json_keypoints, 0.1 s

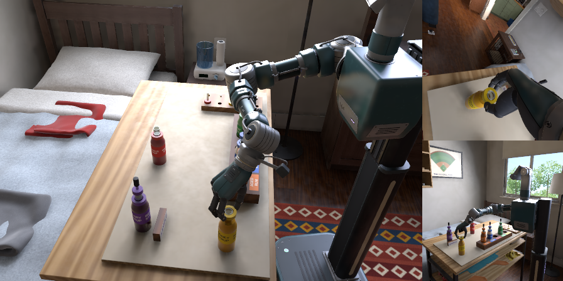R 489 214 170, -1 0 -100, 88 48 -1, 35, tips 15 22 124, 24 72 125, 6 72 125, -10 43 56, -22 42 51. Base. Camera 630 845 934, -11 -77 -63, -99 13 2
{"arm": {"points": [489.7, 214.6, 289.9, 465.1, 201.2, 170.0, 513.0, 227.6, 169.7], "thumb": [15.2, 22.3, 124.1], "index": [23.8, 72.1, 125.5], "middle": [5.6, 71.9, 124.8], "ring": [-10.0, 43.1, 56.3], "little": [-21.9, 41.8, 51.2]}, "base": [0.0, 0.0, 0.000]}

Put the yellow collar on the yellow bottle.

{"arm": {"points": [489.6, 214.2, 271.6, 471.7, 204.6, 151.6, 506.6, 223.7, 151.5], "thumb": [16.0, 35.3, 121.3], "index": [22.9, 64.6, 124.2], "middle": [5.5, 65.4, 122.9], "ring": [-10.2, 42.8, 56.7], "little": [-21.5, 41.8, 51.1]}, "base": [0.2, 0.1, 0.000]}
